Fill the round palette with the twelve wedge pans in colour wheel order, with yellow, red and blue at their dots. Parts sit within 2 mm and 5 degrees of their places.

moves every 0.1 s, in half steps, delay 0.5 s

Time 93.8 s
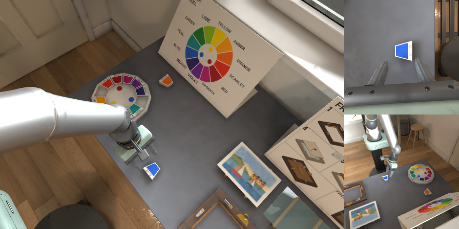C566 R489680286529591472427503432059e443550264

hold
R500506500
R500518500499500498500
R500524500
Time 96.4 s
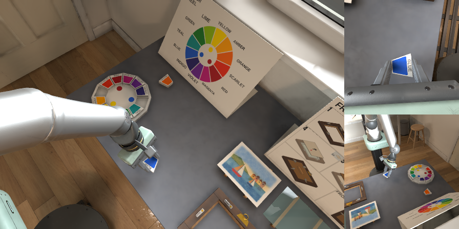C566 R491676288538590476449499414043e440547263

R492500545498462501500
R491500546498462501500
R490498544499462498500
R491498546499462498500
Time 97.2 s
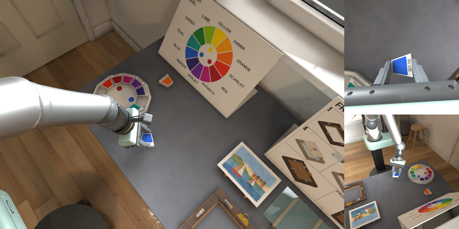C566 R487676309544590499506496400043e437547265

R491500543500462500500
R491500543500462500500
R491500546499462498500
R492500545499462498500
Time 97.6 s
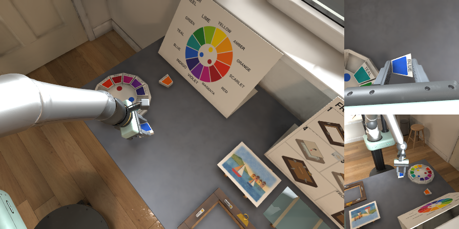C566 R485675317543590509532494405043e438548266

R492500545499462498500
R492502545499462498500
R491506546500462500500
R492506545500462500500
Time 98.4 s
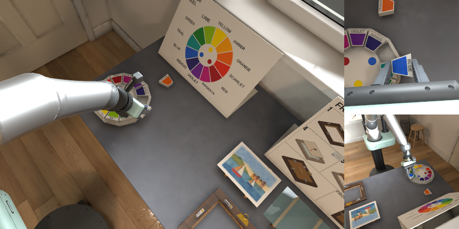C566 R481676339532589531581491443043e446554265

R497504511500486500500
hold
hold
hold
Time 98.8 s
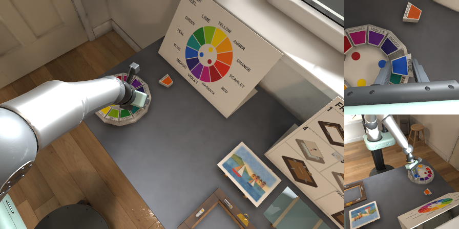C566 R479679348523589538594490468043e455561264

R500510500499500498500
R497518499
R497518499
R499512498
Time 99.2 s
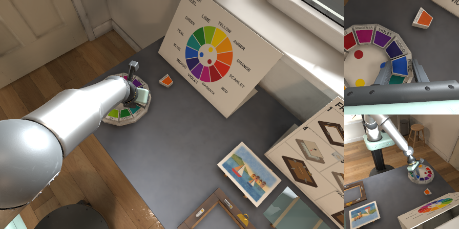C566 R479680350519589541597490476043e457563262

R497508502
R497506502
R497506499500500504500
R499506498502500511500
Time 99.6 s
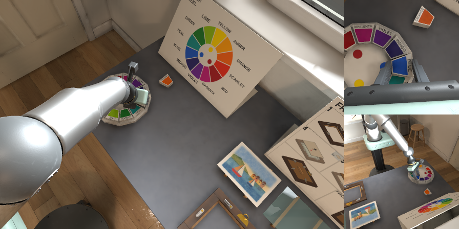C566 R478682350520589540597489477043e457564264

R500508500504500514500
R502506499504500514500
hold
hold
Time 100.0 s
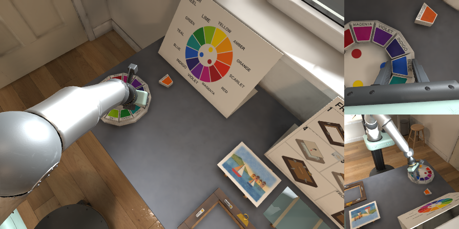C566 R478684350520589540597489476043e457565265

R498500501
hold
R500500500500500500516
hold
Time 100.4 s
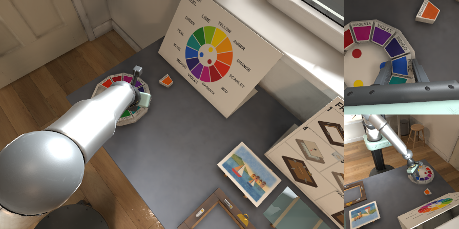C566 R478685349511590542597499476043e465570259

hold
hold
R500498500
R500486500500504500500
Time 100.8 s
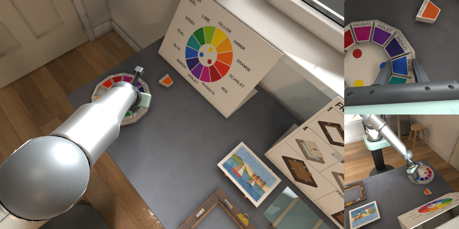C566 R478685350511590542597499476043e464570260

R501474502502508499500
R511470510504516495500
R523472521506522494500
R537478538507526493500
R554488549507528493500
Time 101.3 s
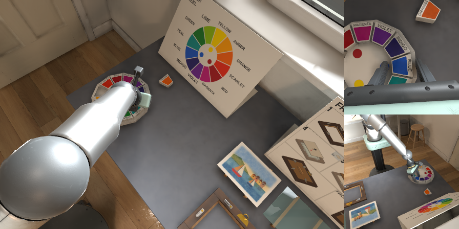C566 R478685350511590542597499476059e464570260

R560498559509528495500
R566506561508530498500
R564510559508530498500
R559514553508530498500
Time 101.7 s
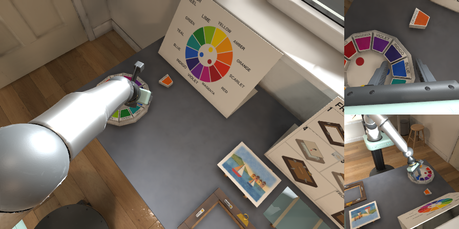C566 R482678353520588543593497463059e457564265

R542514542506526499500
R529514529504520500500
R518508515
hold
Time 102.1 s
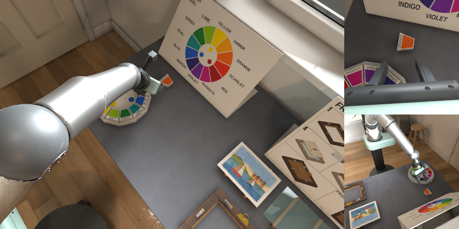C566 R495678366532585543582498443059e456574274

hold
hold
R498512501500502500500
R498522501
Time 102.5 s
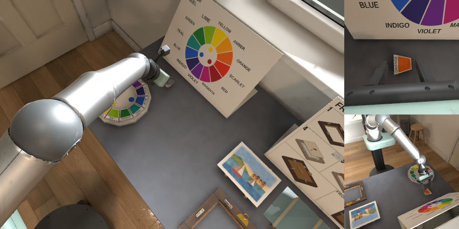C566 R504681374539583540571500430059e455583280

R498524501
R502520499
R502512499
R500506500
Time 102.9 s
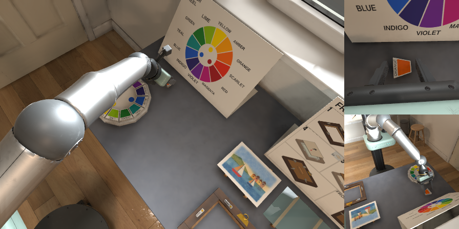C566 R504681374540583540571500430059e455583280

hold
R500502500
R500500500500500500460
R500500500500500500460
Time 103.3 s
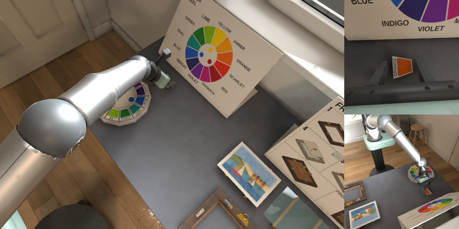C566 R504686374540583539570500429059e455586282

R500500500500500500460
R500500500500500500490
R500496500500500500490
R500482500501498502490
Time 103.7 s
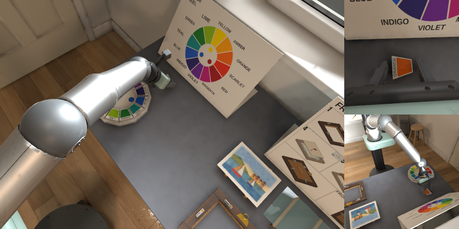C566 R504687374540583539570500429054e455586282

R497464499501494502500
R485458495501488502500
R465460493501484502500
R441470487502480503500
R417478483502478503500
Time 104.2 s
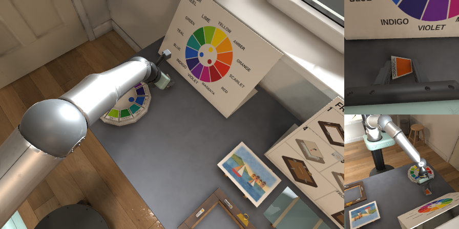C566 R504686375540583540571500429043e455585281

R402488478502480503500e457436496
R394494476502480503500
R392500477502480503500
R395504478500480504500
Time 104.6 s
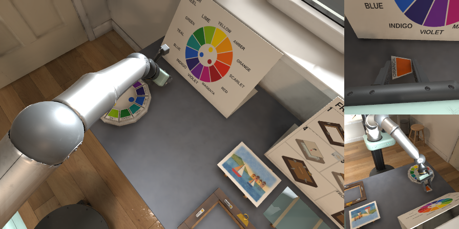C566 R498677373535583544577502436043e455576276

R407508479500482504500e385462542
R426506482499486503500e384474544
R433502487501488502500e411484527
R432508481501486502500
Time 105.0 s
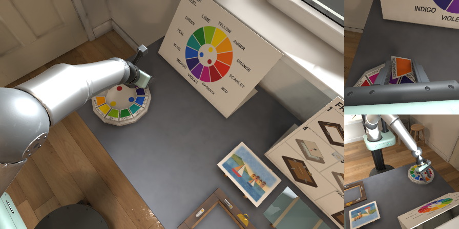C566 R476675368525582551586505450043e442562277

R419514482502482503500
R425514485501482502500
R446512489499484503500
R470508493
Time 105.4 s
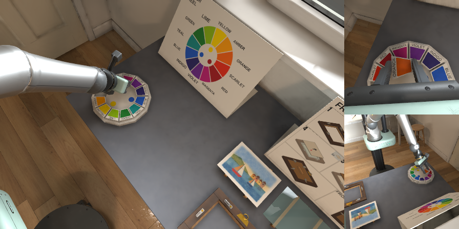C566 R457676364516583554592508461043e419555284

R489504497
R497500499
hold
hold
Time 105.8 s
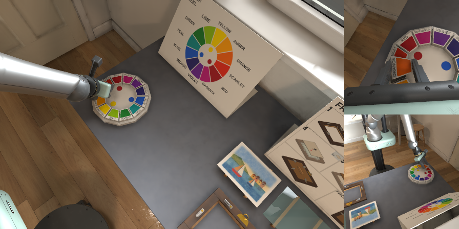C566 R441679360507582556596510474043e409554286

R500506500500498500500
R500514500
R502518499
R500516500
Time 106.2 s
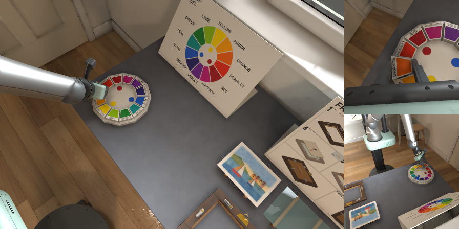C566 R438679360505583556596511476043e408554287

R502510499
R504506500
R503506498500500496500
R500506500498500489500
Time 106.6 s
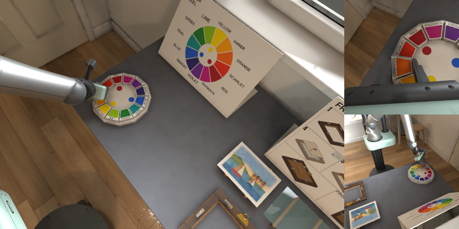C566 R439681360505583556597511476043e408556288

R500506500496500486500
R500506500497500488500
R500504500499500491500
hold
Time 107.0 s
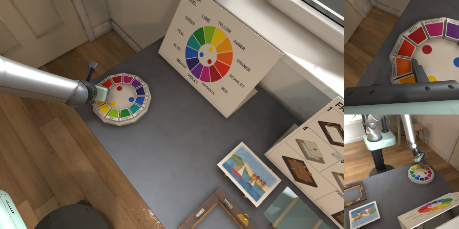C566 R439683360505583556597510477043e407558289

R500500500
hold
R500500500500500500516
hold
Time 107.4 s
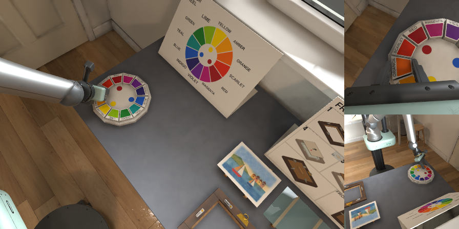C566 R439685360512583555597501477043e399559292

hold
R500490500
R499476498
R498456492
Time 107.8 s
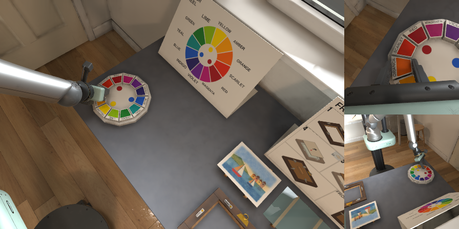C566 R439685360513583555597500477047e399560292

R496438486499500498540
R493428476500500500540
R487426468500500500540
R487426456498500501513
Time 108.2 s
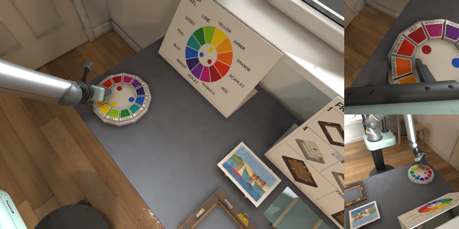C566 R439683360513583555597500477059e399557290

R483428449
R487440452500500500500
R485454460
R491476475
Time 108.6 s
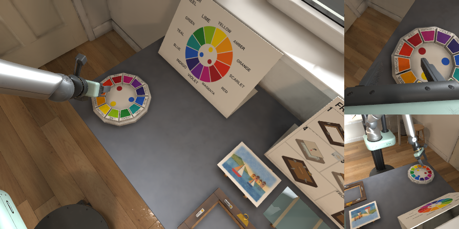C566 R438669355513583555597500476099e401545278

R498492489
hold
hold
hold
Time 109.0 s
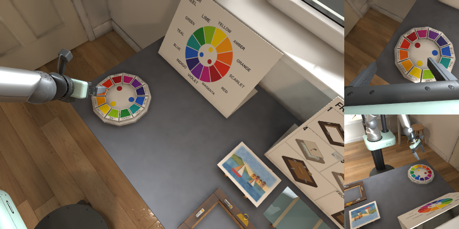C566 R435656346513583555597500477110e403535265

hold
hold
hold
hold
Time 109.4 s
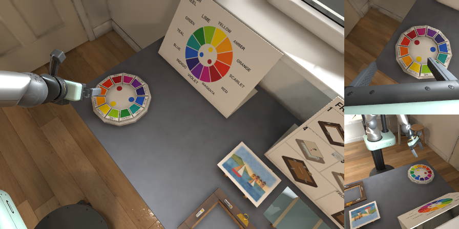C566 R433652343513583555597500477110e404532260

hold
hold
hold
hold
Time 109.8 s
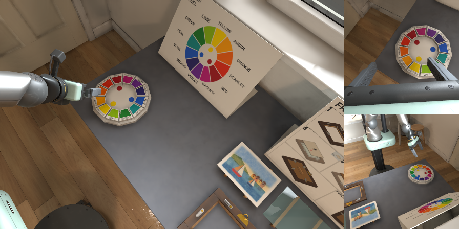C566 R433652343513583555597500477110e404532260

hold
hold
hold
hold
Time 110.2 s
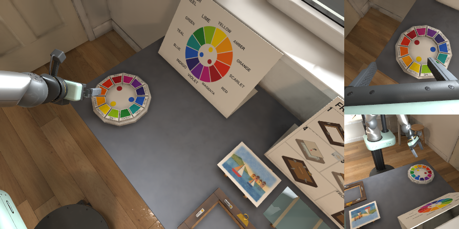C566 R433652343513583555597500477110e404532260

done
